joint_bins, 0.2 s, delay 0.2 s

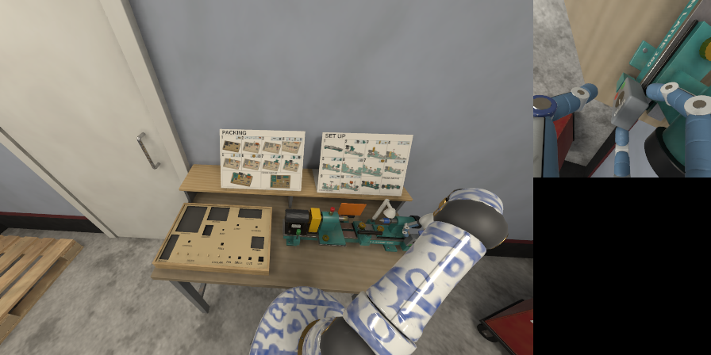R joints 50 54 0 67 1 59 -51, 445 -448 123, 1 1 -100, 100 1 1, 64, tips 0 -40 147, 35 20 147, -35 20 147. Torso joints 579. Base. Head 4 42. Camera 23 157 810, 74 5 -67, 7 -100 0

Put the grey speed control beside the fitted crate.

128 128 128 128 128 128 128 91 128 130 128 127 127 128 130 127 128 128 128 128 128 128 128
